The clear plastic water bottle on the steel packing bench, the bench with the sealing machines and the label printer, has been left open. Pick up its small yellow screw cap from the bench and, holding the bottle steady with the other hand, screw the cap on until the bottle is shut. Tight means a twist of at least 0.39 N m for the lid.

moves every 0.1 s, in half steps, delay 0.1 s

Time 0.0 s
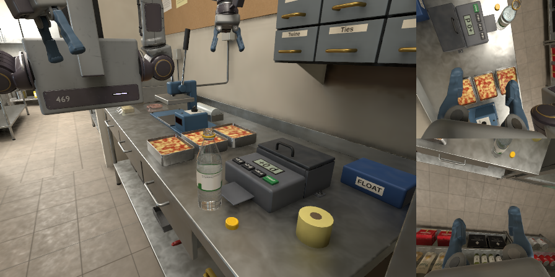C521 R436502358524597506581483443072e366455371 L516500436500596471400499497072e459446448

hold
B505501500
B518502500
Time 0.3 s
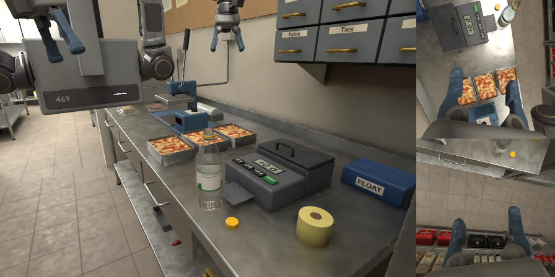C521 R436502358524597506581483443072e366455371 L516500436500596471400499497072e459446448

B534504500
B545505500
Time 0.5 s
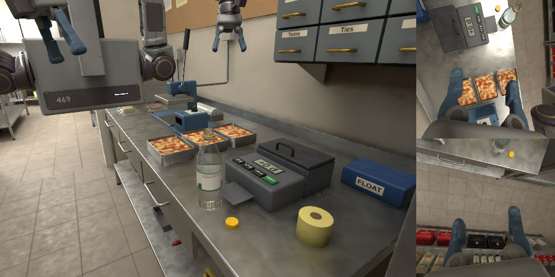C521 R439502355524597506581484443072e368455369 L518500433500596471400499497072e460446446

B546505500
B538504500
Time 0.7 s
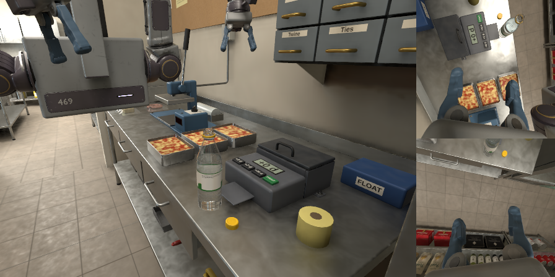C521 R445502347524597505581483444072e374455362 L524500424501596471400500497072e466446438

B523502500
hold
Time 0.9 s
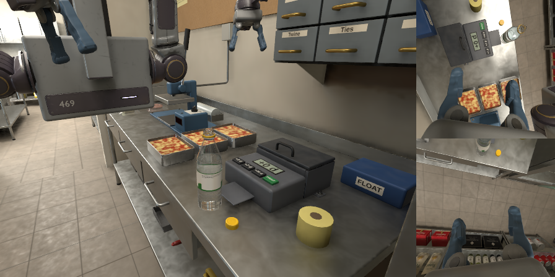C521 R450502340524597505581483444072e379455355 L529500418500596471400499497072e471446431

hold
hold
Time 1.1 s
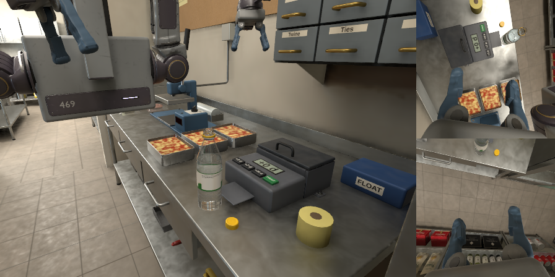C521 R450502340524597506581483444072e380455352 L529500417500596471400499497072e473446429

hold
hold
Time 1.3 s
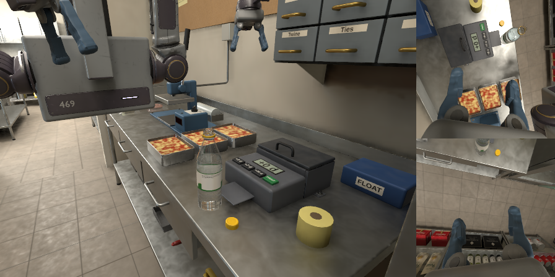C521 R450502340524597506581483444072e380455353 L529500418500596471400499497072e472446430

hold
R506516507503506493500 L510514485504502501480
R511532515504512484500 L523530470508506501500e520506482
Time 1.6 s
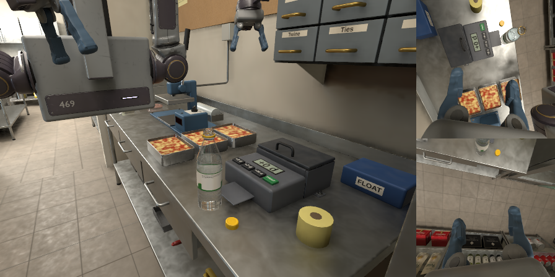C521 R450502340524597506581483444072e380455353 L529500418500596471400499497072e472446430

R516552524508518475500 L535552449512510503500
R521564530510524470500 L541568435516512502500
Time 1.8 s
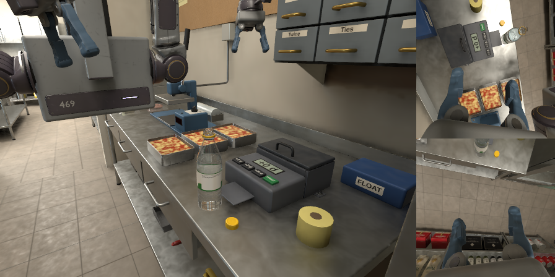C521 R451504341526596506579482442072e378456350 L530501416500596472400499498068e474447428

R525572536512526464500 L544586423517516500500
R528576539515528461500 L543600414520518499500
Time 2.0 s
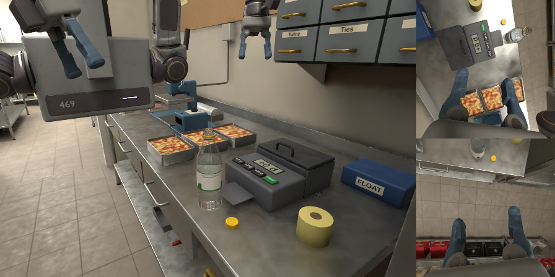C521 R452509343534594506574477437072e375460345 L533506412498597476400498501052e477448425

R526580543519530458500 L538610410518520498500
R528580543521528457500 L530616409518522498500
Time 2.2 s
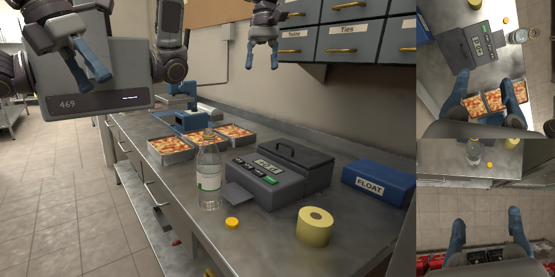C521 R454515346543590505567472431072e372465340 L537513405497598481400498505052e481451419

R526582543523528458500 L519620409514522497500
R526580543523526458500 L508622409512522496500
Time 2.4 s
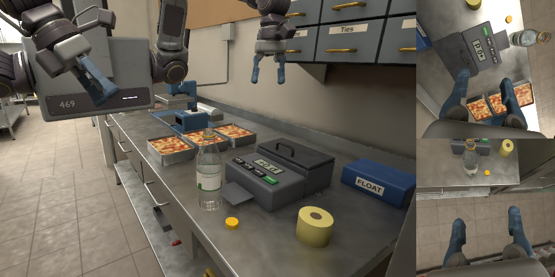C521 R457521349553585506558469425072e369470336 L540522398496599487401497511052e485455413

R524582542525526458500 L499622409510524496500e517570419
R524582544527524459500 L488622411510524496500e511574423
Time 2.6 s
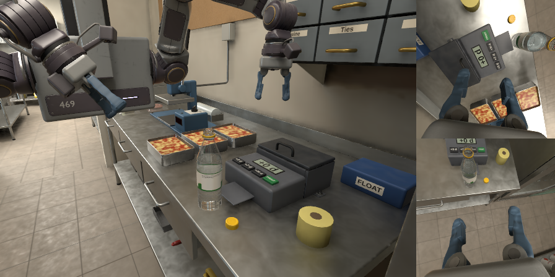C521 R459528352562578506549467419072e368475332 L541531391496600491401497516052e488459407

R524582542527522459500 L478622414508524497500e501576427
R524580542530522458500 L467622414506524496500e496568438
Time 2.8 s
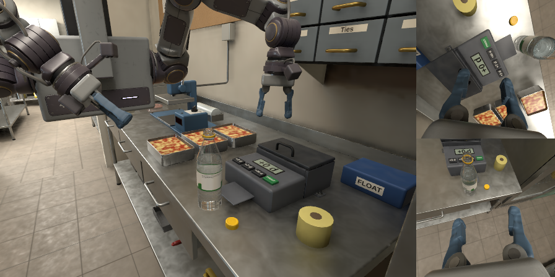C521 R461534355571570507540468414072e369481329 L540541384496600495403497523052e489465400

R524580542530520458500 L456620416504524495500e493556452
R523582539531520461500 L445618416503524497500e492544465
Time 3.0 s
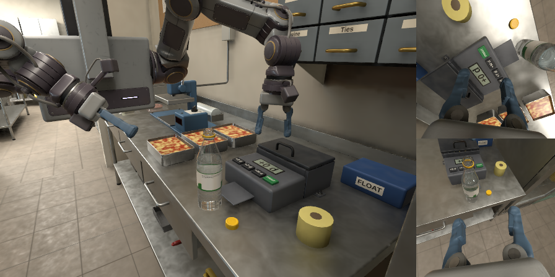C521 R463540358579561507532470410072e370489326 L538550377496600497404497529052e489471395

R521584539531518461500 L434612418501524496500e490536472
R520584536531518461500 L424604420500524496500e488532476
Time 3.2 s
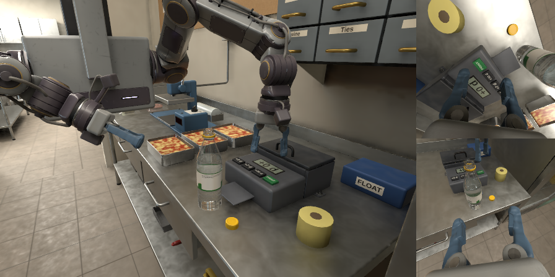C521 R465546362586551508524475406072e371500323 L535559371497600499406498535052e489475392

R519586533530518462500 L418590429500522496500e485526479
R520586532530516462500 L417576437500518496500e483522483
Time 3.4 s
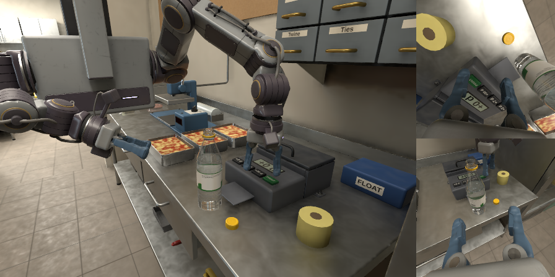C521 R468553366591541509518481404072e371514322 L529568365498600499409498540052e488477390

R519582529529514464500 L425556451499514497500e484516487
R517576528527512465500 L437540464501510498500e487510490
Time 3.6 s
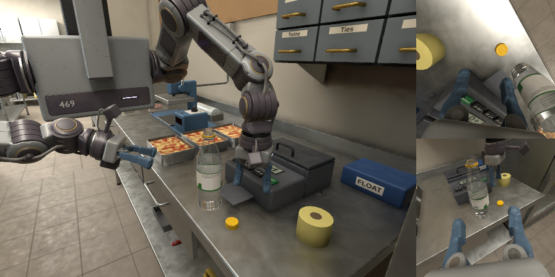C521 R469559368595531508513488402072e371529325 L523575360499600500411499545052e487479389

R513566527520510471500 L458522477e491504494
R512556524513506479500
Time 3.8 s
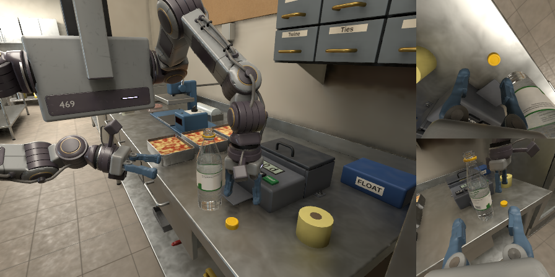C521 R471565370597522507509495401072e371540329 L517578356499600500412500548052e486480388

R508538518
R504522510
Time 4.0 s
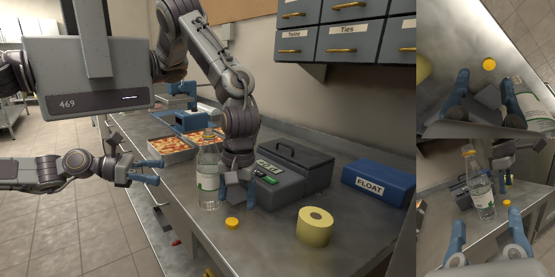C521 R472570372599515506506499400072e372547333 L515580355500600500413500549052e486481387

hold
R501504503501500498500
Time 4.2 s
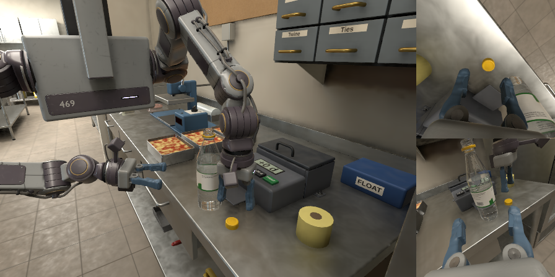C521 R472572374599513506506500400072e373549335 L514580355500600500413500549052e486481387

hold
R500500500
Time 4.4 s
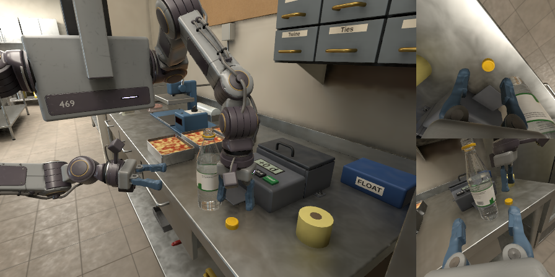C521 R472572374599512506506500400072e373549335 L514580355500600500413500549052e486481387

hold
L499502502
R500500500 L497516503
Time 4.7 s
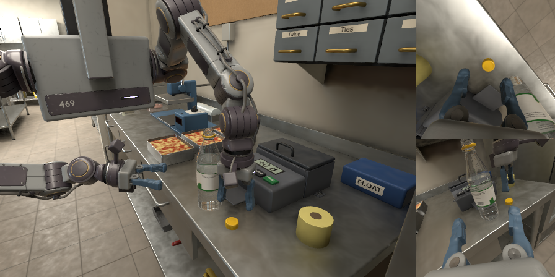C521 R472572374599512506506500400072e373549335 L514580355500600500413500549052e486481387

L494534504e514516497
L492550503e523524496
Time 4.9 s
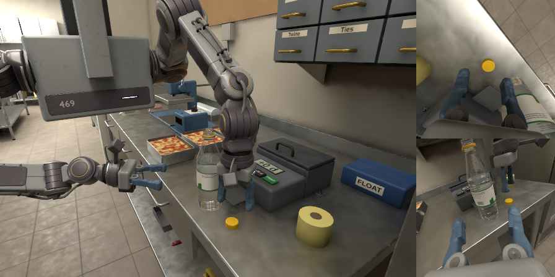C521 R472572374599512506506500400072e373549335 L514581355500600500413500549052e486481387

L491560505e529530497
L494558504
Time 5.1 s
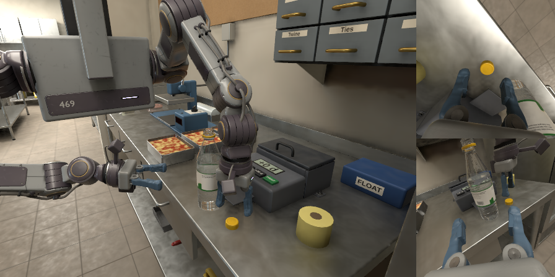C521 R472572374599512506506500400072e373550335 L513585355499600500413499549052e487483387

L495554502
L497542501
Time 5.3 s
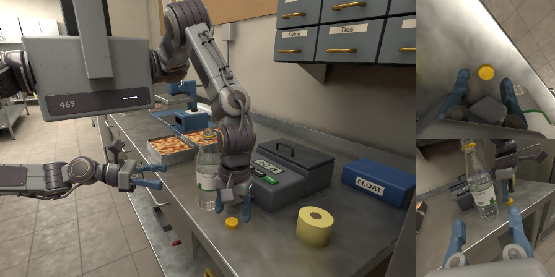C521 R472572374599512506506500400072e373550335 L513590356499600500413499549052e489485386

L500532500498500499460
L500520500498500499460
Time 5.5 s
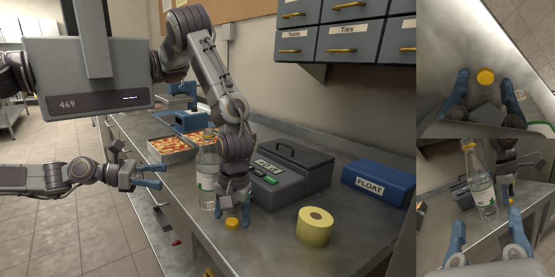C521 R472572374599512506506500400072e373550335 L513593356499600500413499549052e490488386

L500512500500500500460
L500506500500500500460
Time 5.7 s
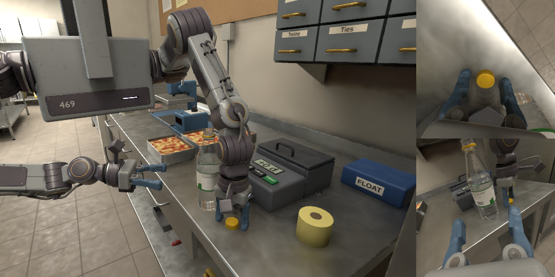C521 R472572374599512506506500400072e373550335 L513595356500600500413500549043e491489385

L500502500500500500461
hold
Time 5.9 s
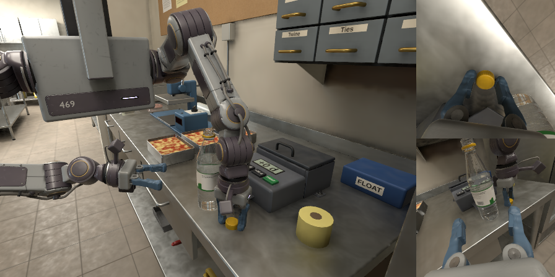C521 R472572374599512506506500400072e373550335 L513595356500600500413500549031e491490385

hold
hold
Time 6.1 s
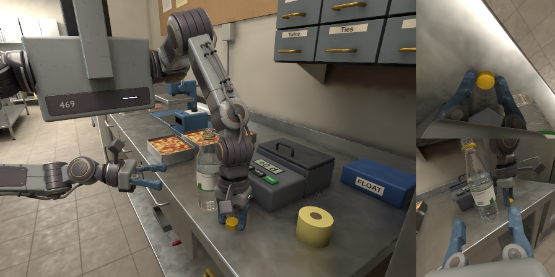C521 R472572374599512506506500400072e373550335 L513595356500600500413500549030e491490385

hold
R523502503 L501478498
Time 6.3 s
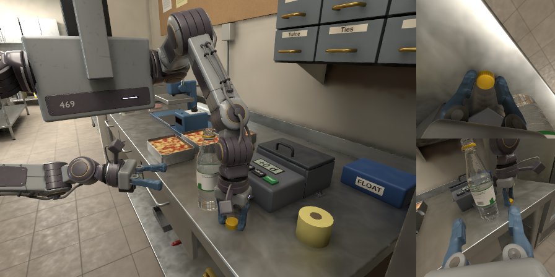C521 R472572374599512506506500400072e373550335 L513595356500600500413500549030e491490385

R545504505 L503452497
R566504507 L504416495
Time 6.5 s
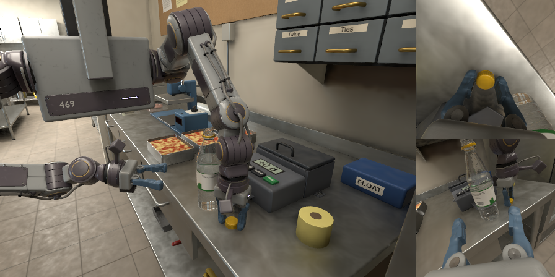C521 R474573374599512506506500400072e373550335 L513594356500600500413500549030e491490385

R577504507 L504392495
R581504508 L498370499
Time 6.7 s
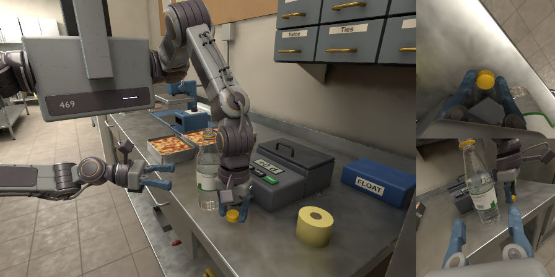C521 R479573374599512506506500400072e378551336 L513587355500600499413500549030e490485387

R582506509 L495358507
R583506507 L490350513e460404557
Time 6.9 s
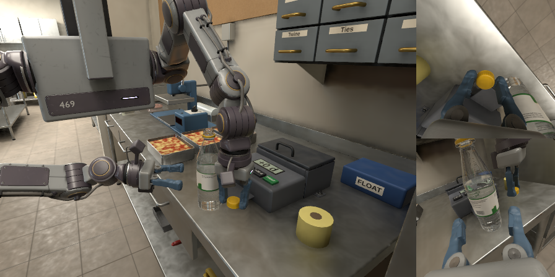C521 R485573375599512506506500400072e383551337 L513577355500600499413501549030e488479389

R579508506 L488348519
R571508505e554506528 L487348523
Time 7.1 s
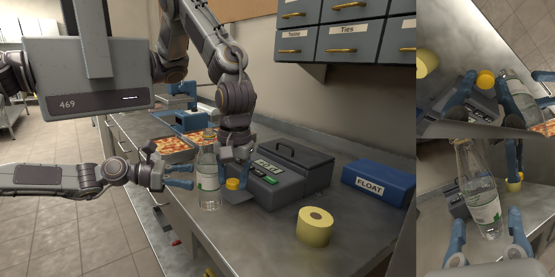C521 R492574376599512506506500400072e389551339 L513565356500600499413501549030e486471394

R562508505 L483354528
R548506504 L472370543
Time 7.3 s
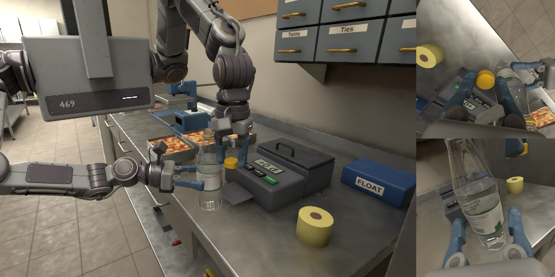C521 R498575376599512506506500400072e394552341 L512553358500600499413501549030e482464399

R535504503 L462392558
R521502502 L454426572
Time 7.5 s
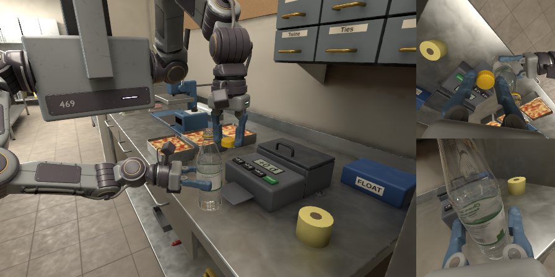C521 R502575376599512506506500400072e397552343 L510543361500600499413501549030e479458405

R513502501500500500482 L449456579
R508502501 L453482574
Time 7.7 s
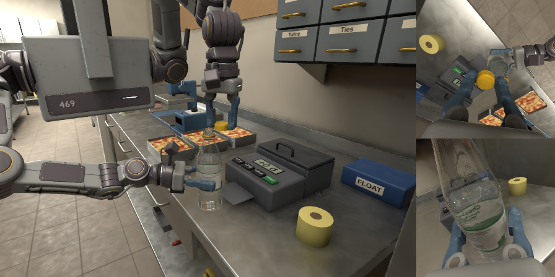C521 R503575376599512506506500400072e398552344 L506537367500600499413501549030e474453412

L461496560e469480550
L476502540e487488533
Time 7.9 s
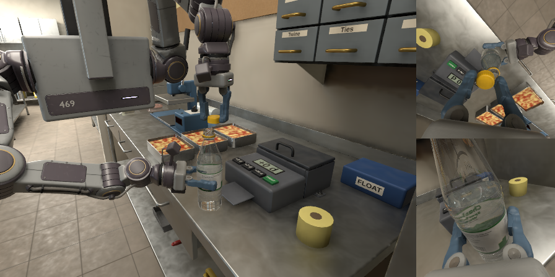C521 R504575377599512506506500400067e399552344 L502536372500600499413501549030e470450417

hold
hold
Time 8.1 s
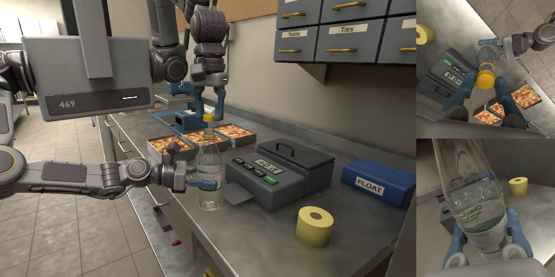C521 R504575377599512506506500400063e399552344 L500536376500600500413500549030e468449420

hold
hold
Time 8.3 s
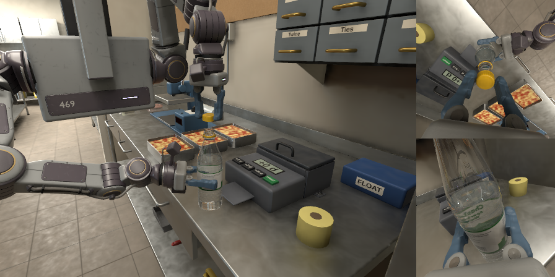C521 R504575377599512506506500400059e399552344 L500536376500600500413500549030e468449421

hold
R503500499500500500495 L499510497
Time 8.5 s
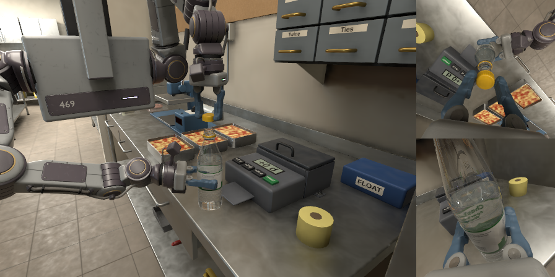C521 R504575377599512506506500400058e399552344 L500536376500600500413500549030e468449421

L498520495
L498526495
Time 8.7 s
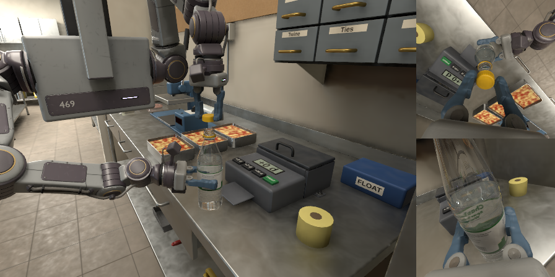C521 R504575377599512506506500400058e399552344 L500537376500600500413500549030e469449421

L500526496
L501524498
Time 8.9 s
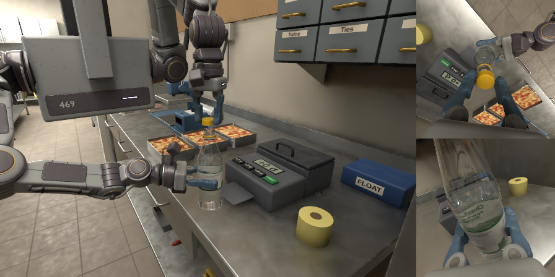C521 R504575376599512506506500400058e399552344 L500539376500600500413500549030e469449420

L501520498e512502492
L500520500e517502496
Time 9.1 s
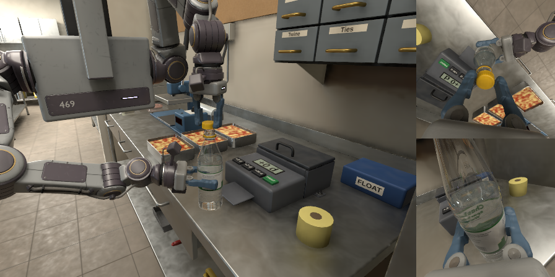C521 R504575376599512506506500400058e399552344 L500541375500600500413500549030e470450418

L500518500e518500498
L500516500e514502497
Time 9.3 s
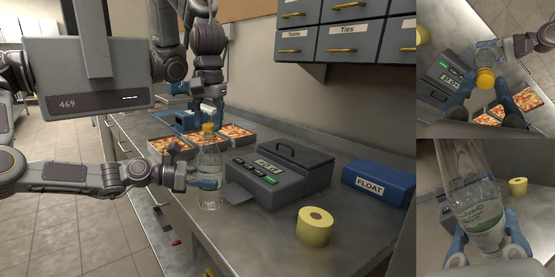C521 R504575376599512506506500400058e399552344 L500542375500600500413500549030e471450418

R500502500 L499518502
hold
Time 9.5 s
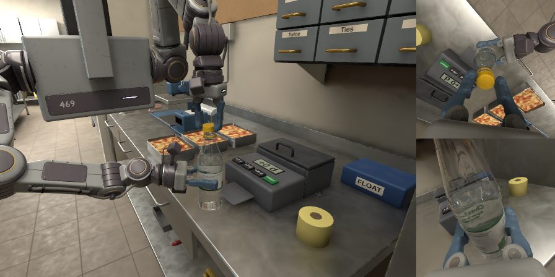C521 R504575376599512506506500400058e399552344 L500542375501600500413501549030e471450418

hold
hold
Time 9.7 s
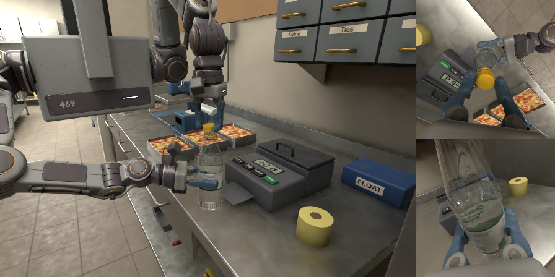C521 R505575376599512506506500400058e399552344 L500542375501600499413501549030e471450418

L497508503
L497498503
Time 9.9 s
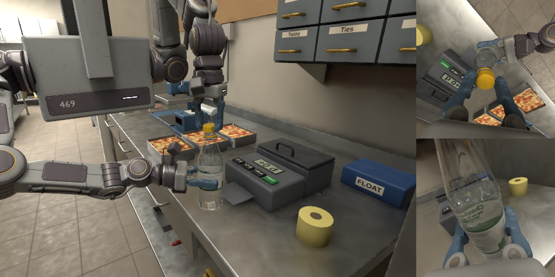C521 R505575376599512506506500400058e399552344 L500542375501600499413501549030e471450419

L497492503
L497486501
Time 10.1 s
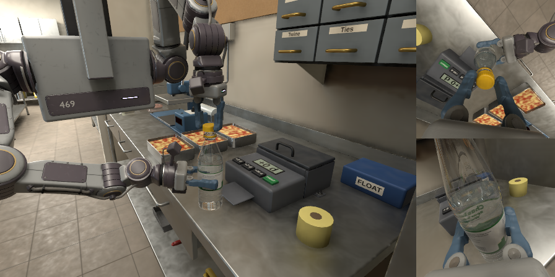C521 R504575376599511506506500400058e399552344 L500542375500600500413500549030e472450419

L500484500
hold
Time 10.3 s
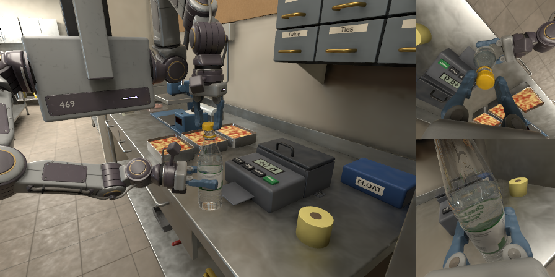C521 R504575376599511506506500400058e399552344 L500541375500600500413500549030e472450419

hold
hold
